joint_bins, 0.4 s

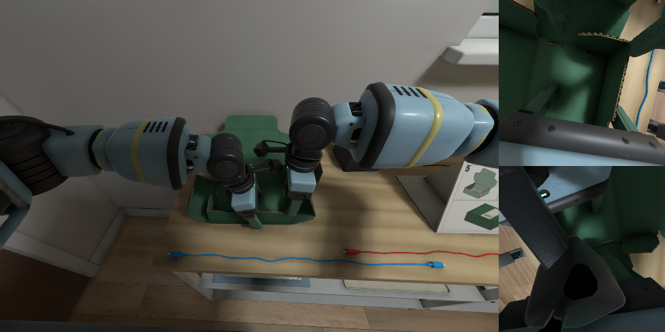R joints 129 28 -99 107 96 -83 -9, 465 -91 74, -5 0 -100, 100 -6 -5, 74. L joints 120 23 -100 105 88 -61 -7, 461 -10 17, 0 -33 -94, -100 -2 1, 87. Torso joints 316. Base. Camera 217 4 456, 68 3 -74, 4 -100 0

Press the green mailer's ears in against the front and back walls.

131 127 132 126 137 122 126 169 128 128 128 129 128 128 129 205 127 128 128 128
